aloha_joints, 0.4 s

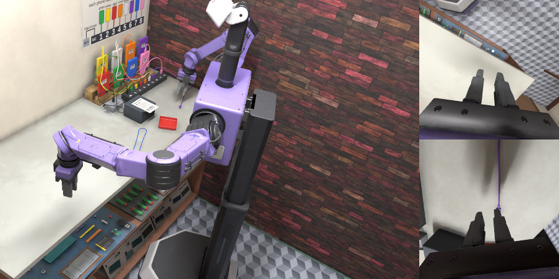R joints 29 118 106 110 104 43 50, 287 -561 79, 15 10 -98, -97 -19 -17, 21. L joints 150 74 21 107 -52 -91 50, 450 420 200, 0 0 -100, 0 100 0, 24. Torso joints 823. Base. Camera 5 1332 1215, 3 -80 -59, -97 -17 18
[2.612, 1.291, 0.368, 1.875, -0.915, -1.591, 0.876, 0.25, 0.504, 2.053, 1.852, 1.927, 1.818, 0.756, 0.871, 0.22, 0.823, 0.000, 0.000, 0.000]

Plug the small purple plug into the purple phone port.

[2.613, 1.294, 0.367, 1.875, -0.915, -1.592, 0.875, 0.25, 0.404, 1.965, 1.935, 1.868, 1.768, 0.925, 1.020, 0.22, 0.823, 0.000, 0.000, 0.000]
